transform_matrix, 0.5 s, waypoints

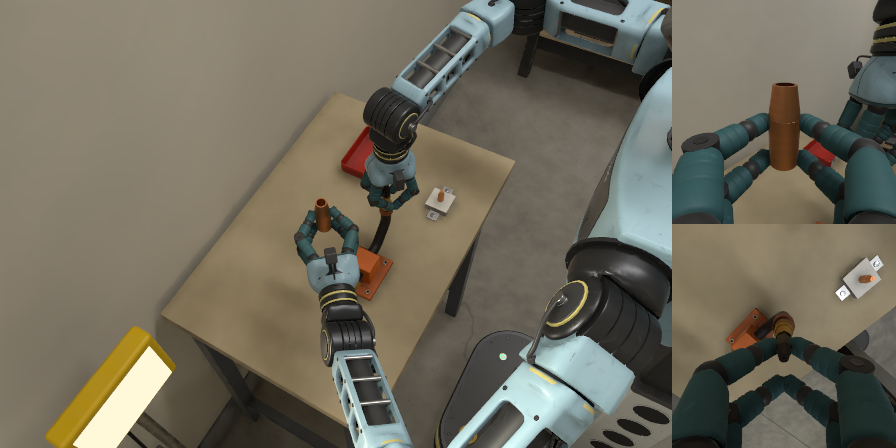R 442 7 986, 0 0 -100, -70 -72 0, 6, tips 18 -11 130, 19 11 131, -19 5 128, -19 -5 127. L 499 141 1047, 64 -77 0, -77 -64 0, 19, tips 18 18 130, 19 -17 130, -19 -18 130, -19 17 130. Base. Camera 162 584 1904, 31 -44 -84, -86 -50 -6
right matrix: 0.719 -0.695 -0.004 0.442 -0.695 -0.719 -0.001 0.007 -0.002 0.004 -1.000 0.986; gripper: 0.006; thumb: 0.018 -0.011 0.130; index: 0.019 0.011 0.131; middle: -0.019 0.005 0.128; ring: -0.019 -0.005 0.127
left matrix: 0.003 -0.772 0.636 0.499 0.003 -0.636 -0.772 0.141 1.000 0.004 0.001 1.047; gripper: 0.019; thumb: 0.018 0.018 0.130; index: 0.019 -0.017 0.130; middle: -0.019 -0.018 0.130; ring: -0.019 0.017 0.130
base: 0.000 0.000 0.000

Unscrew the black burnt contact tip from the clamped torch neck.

right matrix: 0.876 0.483 0.002 0.440 0.483 -0.876 -0.001 -0.015 0.001 0.001 -1.000 0.987; gripper: 0.000; thumb: 0.018 0.013 0.117; index: 0.019 -0.025 0.105; middle: -0.019 -0.021 0.110; ring: -0.019 0.022 0.109
left matrix: 0.003 -0.769 0.639 0.499 -0.002 -0.639 -0.769 0.141 1.000 0.001 -0.004 1.048; gripper: 0.004; thumb: 0.019 -0.007 0.119; index: 0.019 0.023 0.101; middle: -0.019 0.023 0.101; ring: -0.019 -0.022 0.104
